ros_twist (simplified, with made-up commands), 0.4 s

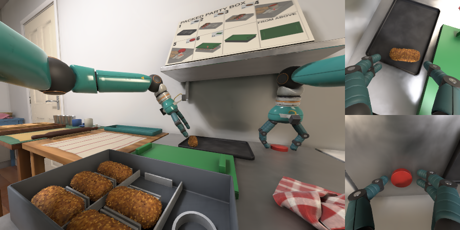R 718 -157 21, 18 2 -98, 0 100 2, 62, tips 0 -40 146, 12 39 147, -12 39 147. L 637 181 62, 19 -52 -83, -96 -29 -3, 92, tips 0 55 145, 12 -54 147, -12 -54 147. Base. Head 24 4. Camera 177 37 159, 91 40 -7, 40 -92 0

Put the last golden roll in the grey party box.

right_twist: {linear: {x: 0.012, y: 0.002, z: -0.012}, angular: {x: 0.01, y: 0.14, z: -0.01}}
right_gripper: {position: 0.062}
right_thumb: {thumb_x: 0.000, thumb_y: 0.000, thumb_z: 0.000}
right_index: {index_x: 0.000, index_y: 0.000, index_z: 0.000}
right_middle: {middle_x: 0.000, middle_y: 0.000, middle_z: 0.000}
left_twist: {linear: {x: 0.000, y: 0.000, z: 0.000}, angular: {x: 0.00, y: 0.00, z: 0.00}}
left_gripper: {position: 0.092}
left_thumb: {thumb_x: 0.000, thumb_y: 0.000, thumb_z: 0.000}
left_index: {index_x: 0.000, index_y: 0.000, index_z: 0.000}
left_middle: {middle_x: 0.000, middle_y: 0.000, middle_z: 0.000}
cmd_vel: {linear: {x: 0.000, y: 0.000}, angular: {z: 0.000}}
head: {pan: 0.00, tilt: 0.00}
